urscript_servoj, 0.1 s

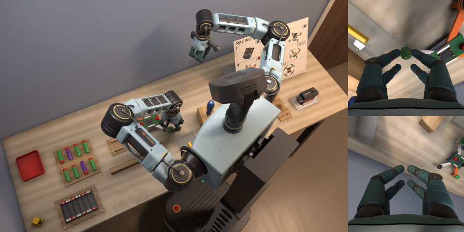R joints 91 68 -78 115 -84 102 132, 423 -280 270, 0 0 -100, -11 99 0, 5, tips 19 -11 131, 19 10 131, -19 10 131, -19 -11 131. L joints 103 8 -122 111 -88 57 123, 332 -10 81, 0 0 -100, 91 41 0, 20, tips 19 18 131, 19 -18 131, -19 -18 131, -19 18 131. Torso joints 731. Base. Camera -140 521 1477, 31 -36 -88, -72 -69 3
servoj([1.5839, 1.1867, -1.3534, 2.0085, -1.4711, 1.7740, 2.2954]) # right
rq_move(243) # right
set_thumb([0.019, -0.011, 0.131]) # right
set_index([0.019, 0.010, 0.131]) # right
set_middle([-0.019, 0.010, 0.131]) # right
set_ring([-0.019, -0.011, 0.131]) # right
servoj([1.7902, 0.1378, -2.1299, 1.9351, -1.5425, 1.0000, 2.1480]) # left
rq_move(210) # left
set_thumb([0.019, 0.018, 0.131]) # left
set_index([0.019, -0.018, 0.131]) # left
set_middle([-0.019, -0.018, 0.131]) # left
set_ring([-0.019, 0.018, 0.131]) # left
set_torso([0.731])
set_base([0.000, 0.000, 0.0000])

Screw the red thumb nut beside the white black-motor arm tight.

rq_move(242) # right
set_index([0.019, 0.011, 0.131]) # right
set_middle([-0.019, 0.010, 0.132]) # right
set_ring([-0.019, -0.010, 0.132]) # right
servoj([1.8178, 0.1780, -2.1070, 1.9189, -1.5207, 1.0036, 2.2459]) # left
rq_move(195) # left
set_thumb([0.019, 0.021, 0.131]) # left
set_index([0.019, -0.021, 0.131]) # left
set_middle([-0.019, -0.022, 0.131]) # left
set_ring([-0.019, 0.022, 0.131]) # left
set_base([0.000, 0.000, 0.0002])
